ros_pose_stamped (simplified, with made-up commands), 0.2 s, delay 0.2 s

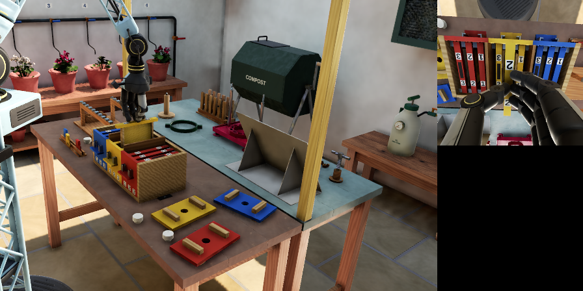R 490 -305 258, 0 0 -100, 61 80 0, 0, tips 0 -11 175, 30 8 178, 0 8 178, -30 8 178. Base. Camera -967 -969 832, 90 20 -40, 25 -97 7
pose: {position: {x: 0.4901, y: -0.3054, z: 0.2581}, orientation: {x: -0.319, y: -0.948, z: -0.001, w: 0.000}}
gripper: {position: 0.0000}
thumb: {thumb_x: 0.0000, thumb_y: -0.0112, thumb_z: 0.1755}
index: {index_x: 0.0303, index_y: 0.0080, index_z: 0.1781}
middle: {middle_x: 0.0000, middle_y: 0.0081, middle_z: 0.1780}
ring: {ring_x: -0.0303, ring_y: 0.0080, ring_z: 0.1780}
base: {forward: 0.0000, left: 0.0000, turn_left: 0.000}

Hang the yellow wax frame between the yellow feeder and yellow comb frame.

pose: {position: {x: 0.4906, y: -0.3048, z: 0.1984}, orientation: {x: -0.319, y: -0.948, z: 0.000, w: -0.001}}
thumb: {thumb_x: 0.0000, thumb_y: 0.0208, thumb_z: 0.1554}
index: {index_x: 0.0303, index_y: -0.0103, index_z: 0.1694}
middle: {middle_x: 0.0000, middle_y: -0.0097, middle_z: 0.1696}
ring: {ring_x: -0.0303, ring_y: -0.0107, ring_z: 0.1689}
base: {forward: -0.0001, left: 0.0000, turn_left: 0.000}
